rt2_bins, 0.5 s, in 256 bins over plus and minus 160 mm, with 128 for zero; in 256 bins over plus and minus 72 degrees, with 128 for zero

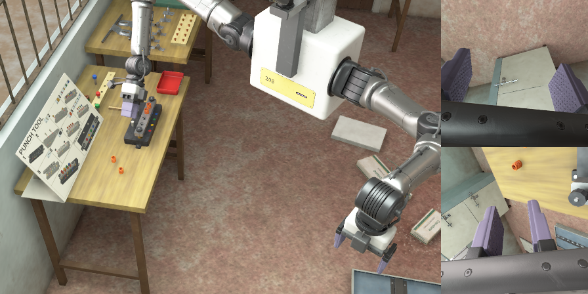R 369 -462 157, 64 29 -71, -68 -22 -70, 32. L 577 511 436, 0 0 -100, 0 100 0, 94. Base. Camera 1327 685 1428, -57 -44 -70, -62 78 2

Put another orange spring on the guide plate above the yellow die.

0 193 107 145 125 94 100 169 128 128 128 128 128 128 0 128 128 128
